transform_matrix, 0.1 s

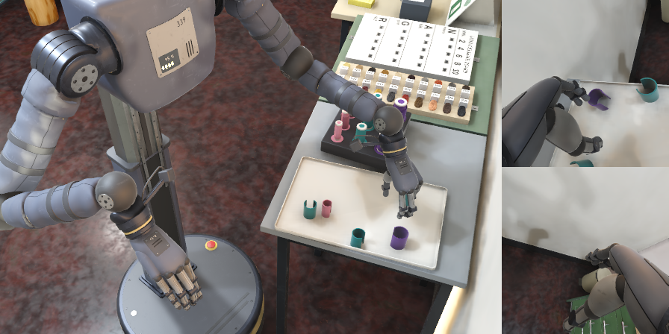R 405 -304 283, 0 0 -100, 100 0 0, 96, tips 15 -12 123, 21 106 124, 4 106 125, -13 107 122, -28 104 102. L 562 292 101, 0 0 -100, -91 42 0, 63, tips 15 -8 124, 24 -85 125, 6 -86 125, -10 -40 66, -21 -39 59. Base. Camera 946 -647 1234, -48 50 -72, 74 67 -3
right matrix: 0.000 1.000 0.001 0.405 1.000 0.000 -0.001 -0.304 -0.001 0.001 -1.000 0.283; gripper: 0.096; thumb: 0.015 -0.012 0.123; index: 0.021 0.106 0.124; middle: 0.004 0.106 0.125; ring: -0.013 0.107 0.122; little: -0.028 0.104 0.102
left matrix: -0.419 -0.908 -0.003 0.562 -0.908 0.419 0.005 0.292 -0.003 0.005 -1.000 0.101; gripper: 0.063; thumb: 0.015 -0.008 0.124; index: 0.024 -0.085 0.125; middle: 0.006 -0.086 0.125; ring: -0.010 -0.040 0.066; little: -0.021 -0.039 0.059
base: 0.000 0.000 0.000

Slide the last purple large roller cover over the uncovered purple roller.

right matrix: 0.000 1.000 0.000 0.405 1.000 0.000 0.000 -0.304 0.000 0.000 -1.000 0.283
left matrix: -0.473 -0.881 -0.003 0.598 -0.881 0.473 0.005 0.266 -0.003 0.005 -1.000 0.094
